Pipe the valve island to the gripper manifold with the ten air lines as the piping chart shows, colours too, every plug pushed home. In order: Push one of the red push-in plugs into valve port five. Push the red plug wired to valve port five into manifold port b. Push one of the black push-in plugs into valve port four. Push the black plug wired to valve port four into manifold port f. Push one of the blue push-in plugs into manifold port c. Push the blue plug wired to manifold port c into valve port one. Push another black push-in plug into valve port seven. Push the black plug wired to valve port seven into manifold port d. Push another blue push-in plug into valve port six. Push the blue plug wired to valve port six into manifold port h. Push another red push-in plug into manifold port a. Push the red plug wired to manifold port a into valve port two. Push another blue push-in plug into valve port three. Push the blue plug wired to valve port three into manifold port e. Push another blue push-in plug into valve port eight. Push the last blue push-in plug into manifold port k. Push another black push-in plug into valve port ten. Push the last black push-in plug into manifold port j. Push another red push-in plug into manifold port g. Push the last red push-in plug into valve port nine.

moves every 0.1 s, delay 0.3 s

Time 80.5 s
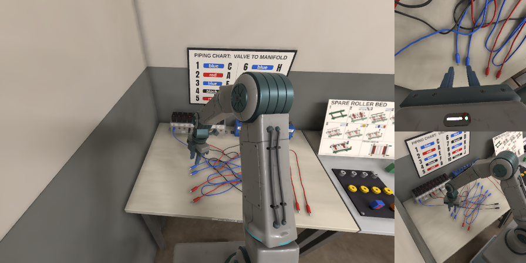C541 R496664377484598489557500418030e532546325

hold
hold
R503510493499504500493
R506521486499507500500
R506526487500507500500
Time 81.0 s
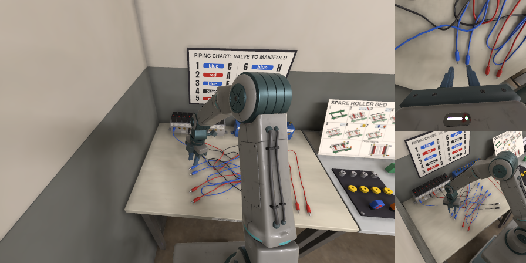C541 R495665377484598489558500418030e531546325

R503525491501506500500
R501522495500504500500
R501517498
R501509500
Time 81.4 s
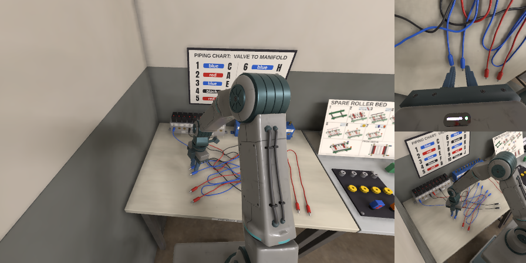C541 R497672372483598490551500414023e531547327

R500504500
hold
hold
R500501500500500500477
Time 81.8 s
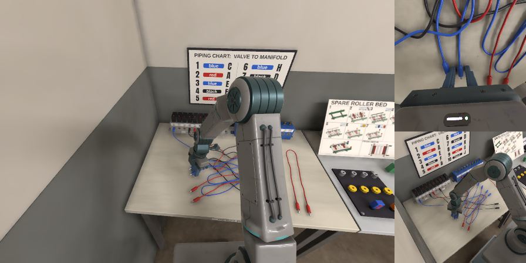C541 R497679371483598490548500412023e531550330

hold
hold
hold
hold
hold
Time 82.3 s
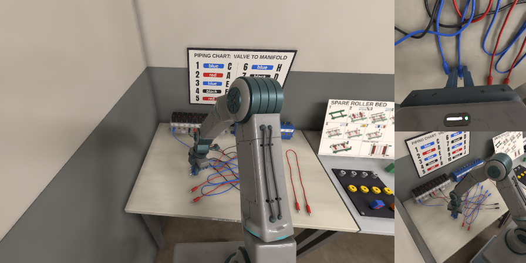C541 R497679371483598491548500412012e531550330

R494489496500503500500
R488478494500509500500
R487476495500522500500
R491482498500534500500
R494486501500540500500
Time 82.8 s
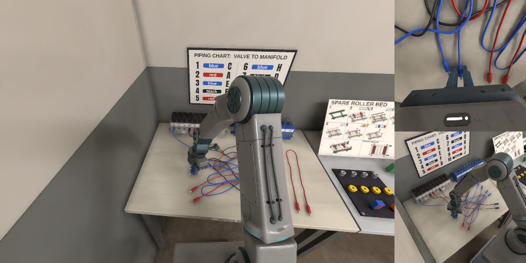C541 R495676370482598491545500411012e530549328

R495486502500541501500
R496487503500540501500
R498488503499540500500
R499488504499541500500
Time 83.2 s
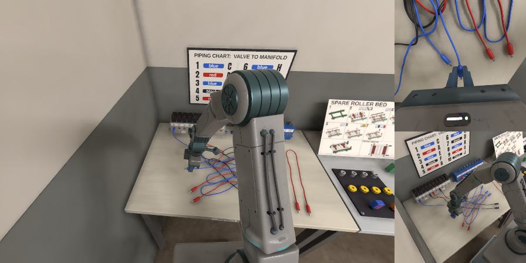C541 R492669370480598501495500400012e526542320

R501488505500541500500e477494480
R502489507500540499500
R502490509500540499500
R504492511500541500500
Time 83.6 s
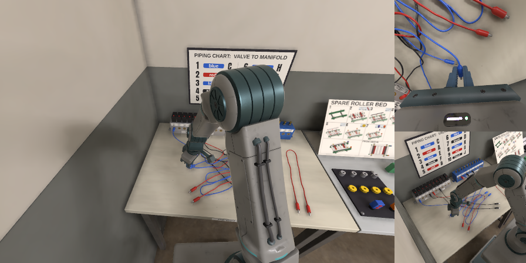C541 R491663371484598512438499421012e520538311

R506492513500540500500
R507491518500537500500
R509490525500532500500
R512490539500520500500
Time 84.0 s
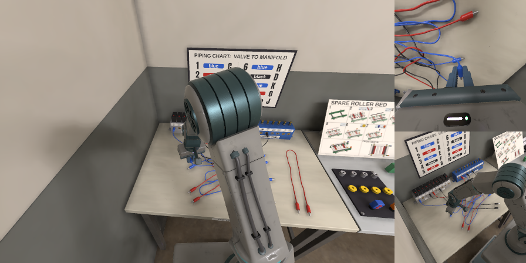C541 R493659376494598519404500471012e509538305

R515490552
R516492559
R513495560e500526539
R509498561e499532540
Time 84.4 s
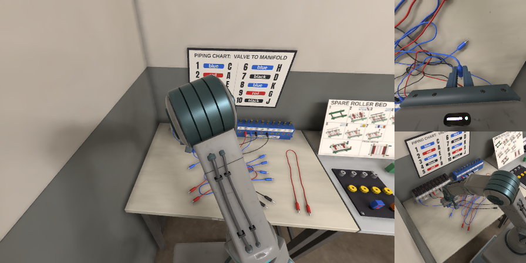C541 R497655390502598520400500509012e502542307

R507502560
R506511555501499500500
R504519546
R502527530
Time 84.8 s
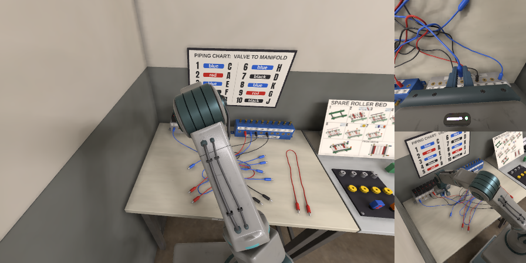C541 R503653416502598519400500509012e502553324

R501531514
R500527505
R500521502
R500512500
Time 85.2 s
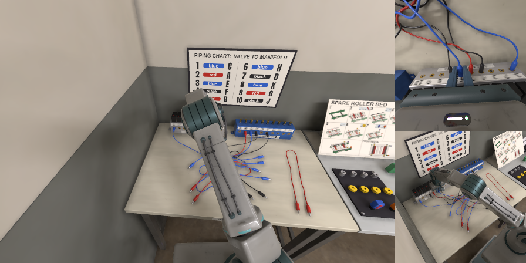C541 R504663432502598519400500508012e504569339

hold
hold
hold
hold
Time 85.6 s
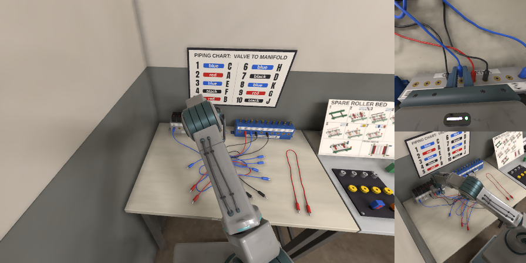C541 R504670433501598520400500508012e504574342

R500500500
hold
hold
R501500506
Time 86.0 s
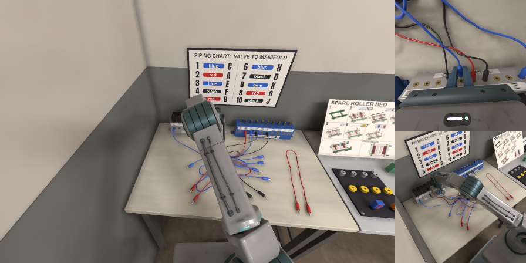C541 R504670433501598520400500508012e504574342

R501500511
R501500512
R501500511
R501500512
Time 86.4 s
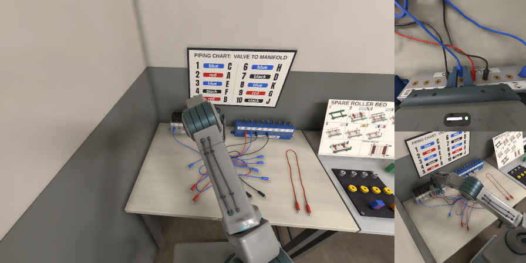C541 R504670435501598520400500508012e504575343

R501500511
hold
hold
R500500502
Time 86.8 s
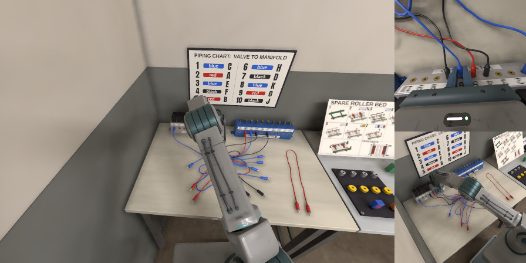C541 R505670438502598518400500508012e505579346

R500500499
R500500498
R500500498
hold
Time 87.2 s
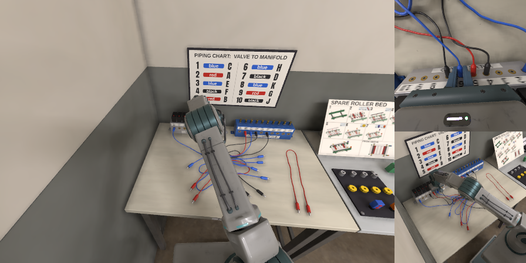C541 R505670438501598519400500508012e505579346

hold
R500500498499500500510
R500500498499500500509
hold
hold
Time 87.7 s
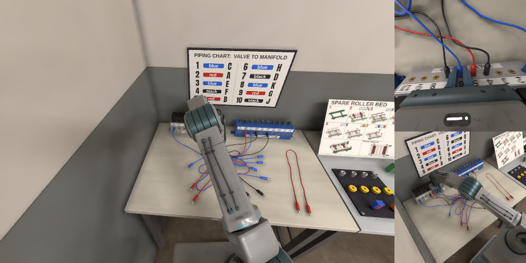C541 R505670438501598520400500508012e505578345

R500491498
R499475495500498500500
R496465487499489500509
R493465477497476500500
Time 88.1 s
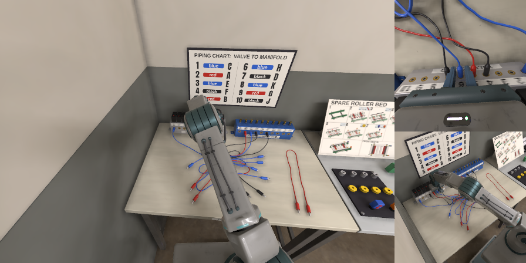C541 R505670438501598519400500508021e505578345

R491471470496468499500
R490480467496465499500e507472482
R490489466495465498500
R490494467495465497500
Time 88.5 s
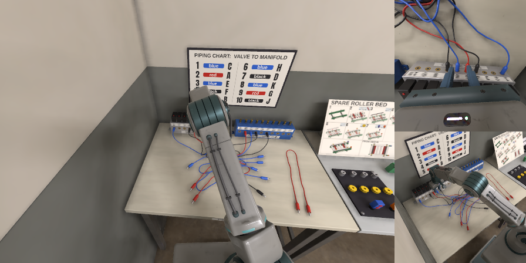C541 R502656431497599517401500484030e507568339

R491497468496465497500
R492499468497465497500
R492500469497465497500
R492500470497465496500
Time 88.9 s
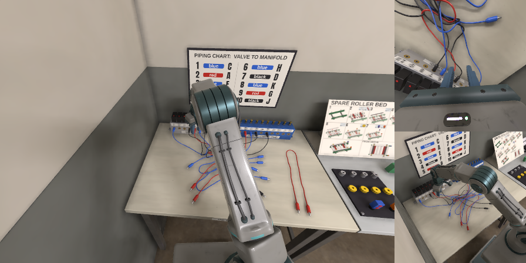C541 R498651416494599508424500435030e510557332

R492500470498465496500
R492500469499465496500
R492500468499465495500
R492501467500465495500
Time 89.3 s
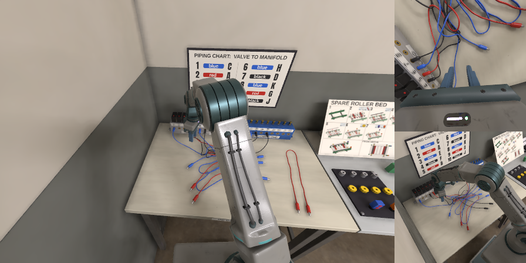C541 R494651402497600501467500405030e513551326

R491501466500466496500
R491501464501467496500
R491501466501473496500
R491501470501482498500e497490481
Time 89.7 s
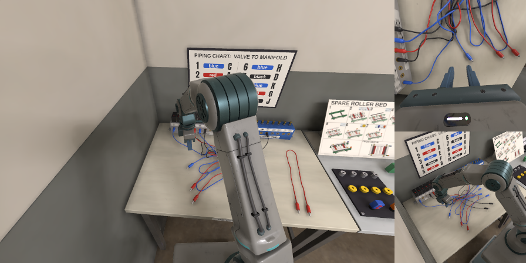C541 R491652388503600501520500402030e514545319

R494501480500491499500
R498500491
hold
hold
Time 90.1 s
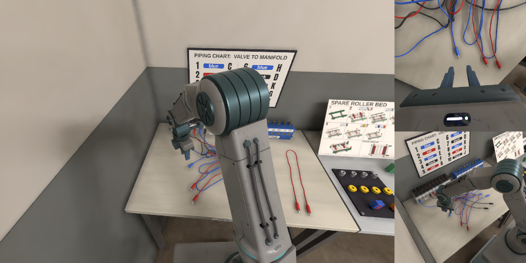C541 R487652375506600504553500415030e514539311

hold
R504513507497497504500
R508528513494493509500
R511538517491491512500
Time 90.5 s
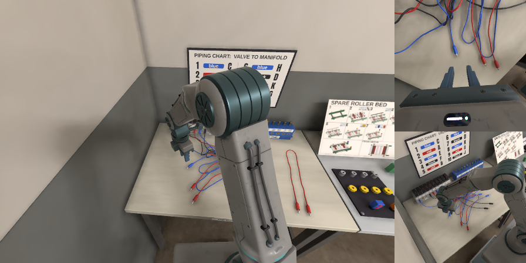C541 R486652374507600504554500416030e514539309

R510540516490489513500
R508537512492491511500
R507533509495495507500
R504525505498498503500
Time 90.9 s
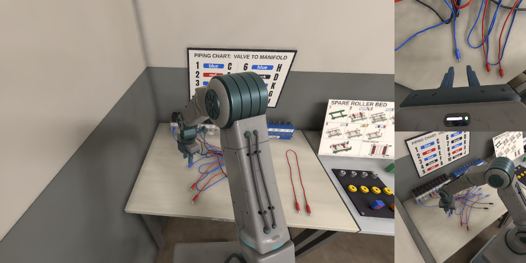C541 R490665379494600494563499422030e518544320

R501519502
R500511501
R501505500500500500470
R501501500
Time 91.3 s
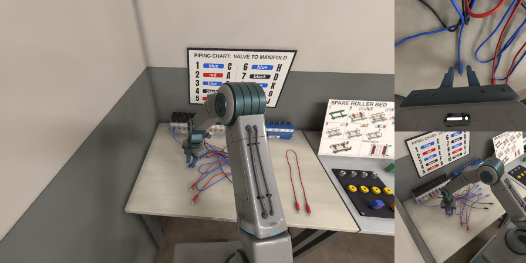C541 R492678382486598486568500427030e525555334

hold
hold
hold
hold
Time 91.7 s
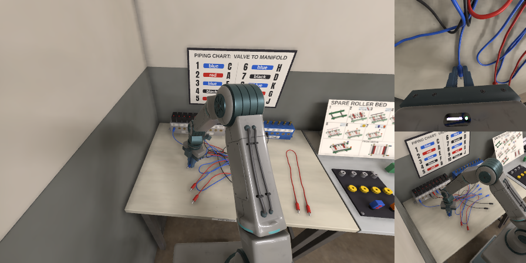C541 R492680382486598486568500427012e525557336

R504485501500503500500
R510469502500508500500
R519462505500521500500
R527466509500534500500
R531473511499540500500e507482480
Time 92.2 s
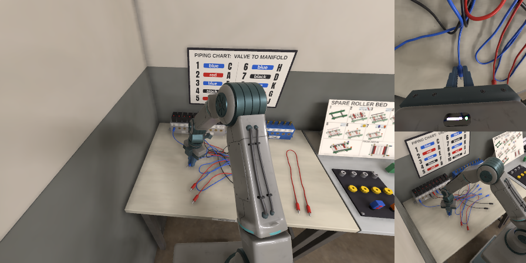C541 R493675383485598487566500425012e526555334

R533479511499541500500e504486483
R532484511500541500500
R532488511500541500500
R532490510500541500500
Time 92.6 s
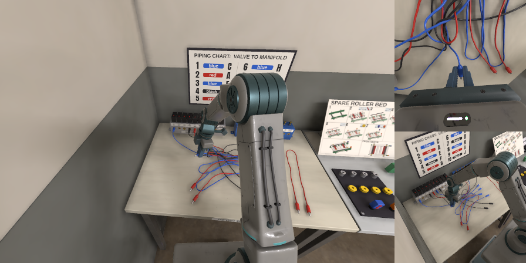C541 R505662387480598496521500402012e529546325

R533491511500541499500
R533492511500540499500
R534493511500540500500
R535493510500541500500
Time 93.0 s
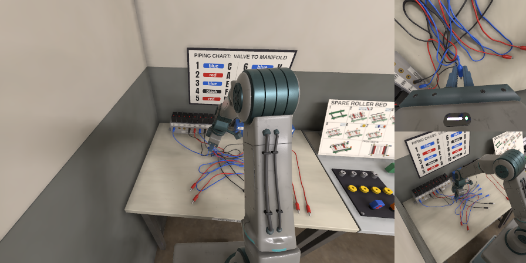C541 R519656391481598508459500409012e531542320

R537493510500541499500
R540494511500541499500e490503503
R543494513500540500500e491506508
R549494515500533500500
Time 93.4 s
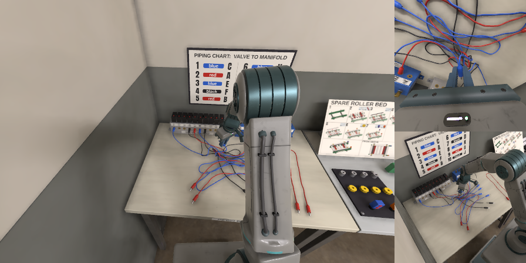C541 R535653396490598517414500450012e530541317

R556494516500524499500
R559495517501513500500
R560496517
R561497517
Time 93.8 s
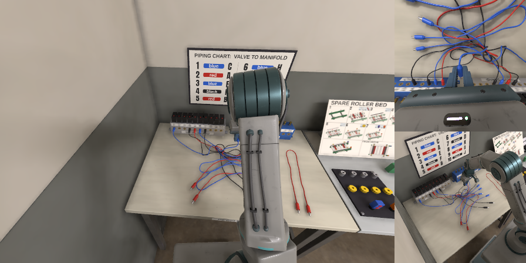C541 R555650402500598520400500501012e528543321

R560498518
R559500519
R559502519e532528522
R560505519
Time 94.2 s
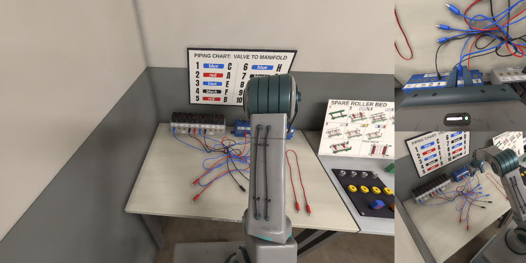C541 R581649409501598520400500508012e539549329

R557509519
R549518517
R537527515
R521532511
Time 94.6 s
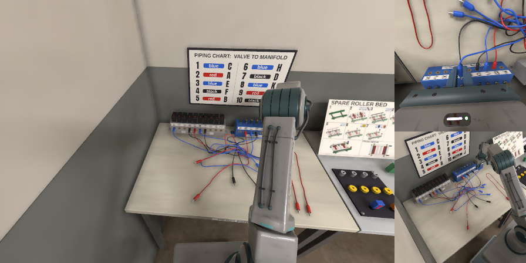C541 R607650417501598520400500508012e554561338

R507533507
R501528503
R500521501500500499500
R500511500
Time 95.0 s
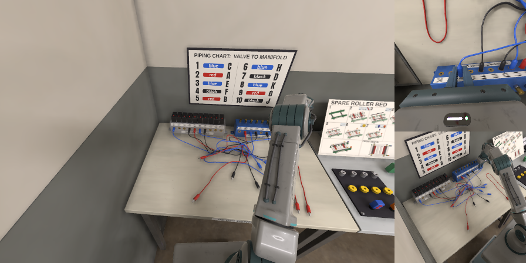C541 R620663423501598520400499508012e567577345

R499504500
R500500500
hold
hold
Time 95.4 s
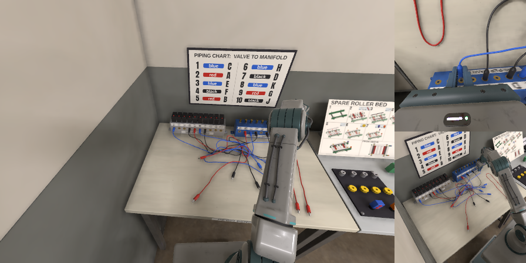C541 R620670424502598520400500508012e568581347

hold
hold
hold
R501500505
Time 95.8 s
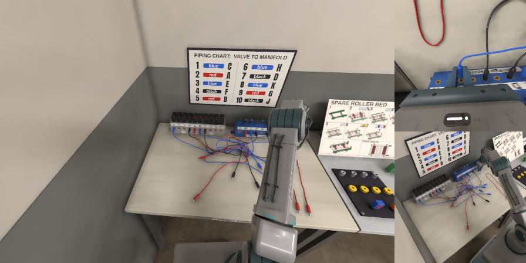C541 R620670424502598520400500508012e568581347

R501500509
R502500511
R501500511
R501501511
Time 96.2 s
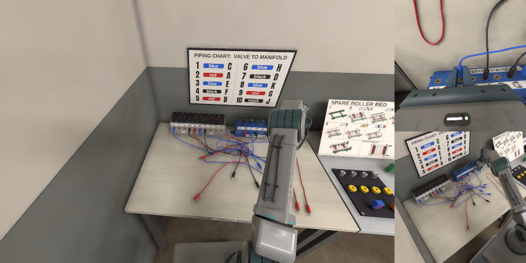C541 R620670425502598520400500508012e568582347

R501501510
R502501510
hold
R501501502
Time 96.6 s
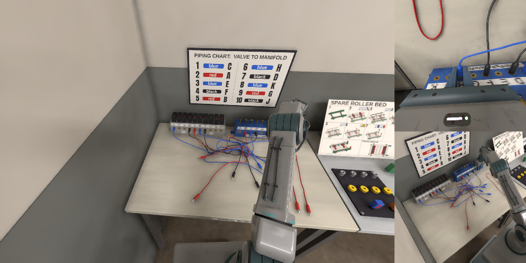C541 R620670428501598519400500508012e570587349

R501501498
hold
R500500498
hold
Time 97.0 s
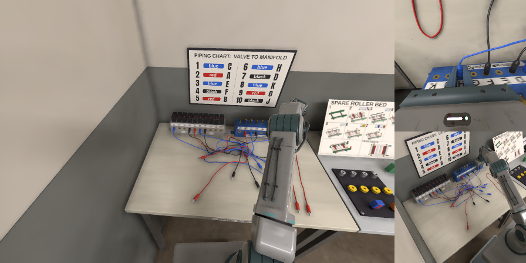C541 R620670429502598520400500508012e570588349

hold
R500500498
R500500498500500500510
R500500498500500500509
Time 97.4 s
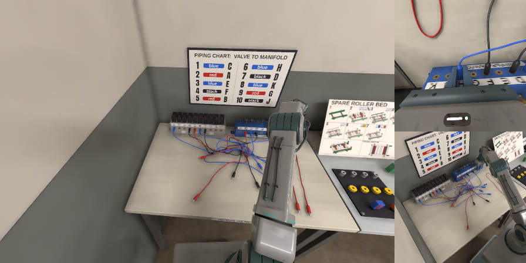C541 R620670428502598521400500508012e569586348

hold
R499500500
R494493498
R486480495499499500500
R472473490499493500509
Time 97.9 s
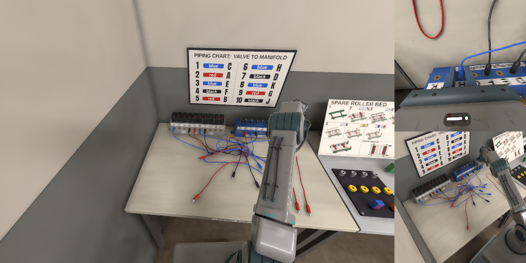C541 R621670428502598521400500508021e569586348

R456476485498485500500e472462489
R445482482497478500500e468462487
R439489480496473500500
R438494480495470499500
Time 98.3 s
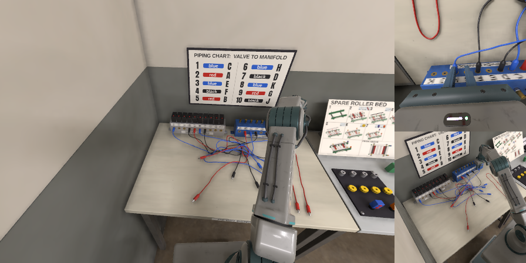C541 R614663426501598520400500504027e564578346

R438497480495468498500
R438499481495466498500
R440500481495465498500
R441500481496465497500
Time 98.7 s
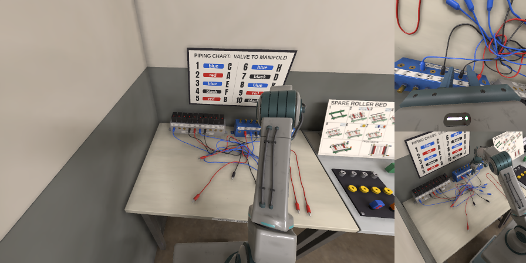C541 R589658418495599514406501466030e551562340

R442500481497465496500
R442501481497465496500e474488489
R442501482497465496500e473490489
R441501482498466495500
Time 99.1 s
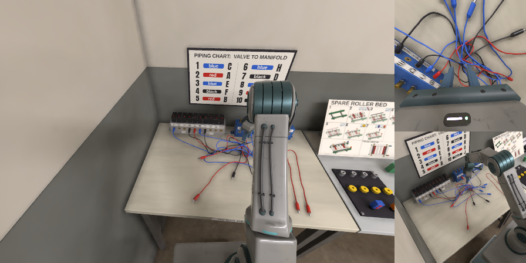C541 R562658409494600505435500424030e541554334

R441501482499467495500
R442502482500469496500
R443502483500472497500
R448502485500476497500
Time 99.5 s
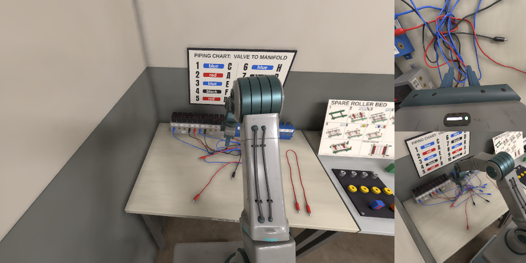C541 R537658401500600500483500401030e530549328

R454502487501481497500
R462502489501486498500
R470502491500492499500
R481501494500496500500
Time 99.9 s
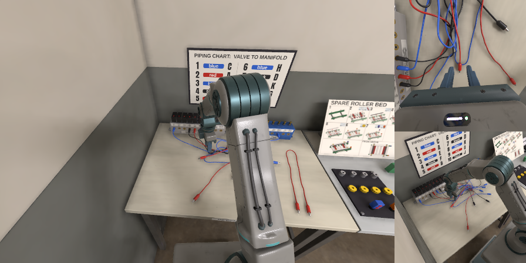C541 R512659394506600502526500403030e521547324

R492501497
R498500499
hold
hold
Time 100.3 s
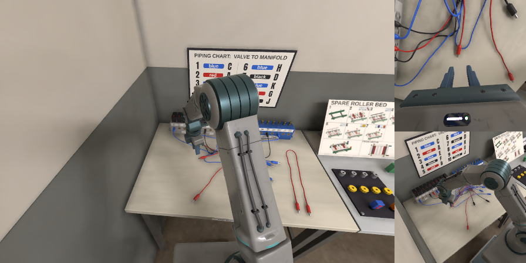C541 R499660390508600503540500408030e515546322

hold
R510507505499506501496
R520515509499513503500e504509512
R522522510499518504500
R519526508499519504500
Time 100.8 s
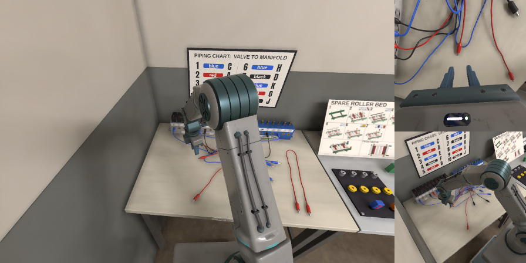C541 R498660390507600503540500408030e515546322

R513527507499514503500
R509525504500507502500
R504520501500503501500
R501515500
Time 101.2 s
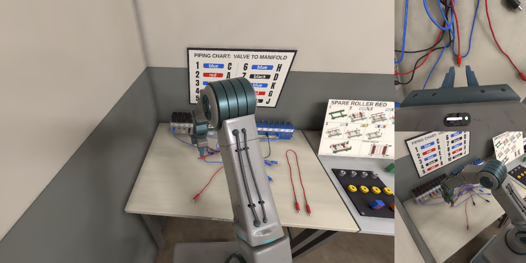C541 R506669394503600500517500401026e517551328

R500509501
R500504500500500500474
hold
hold
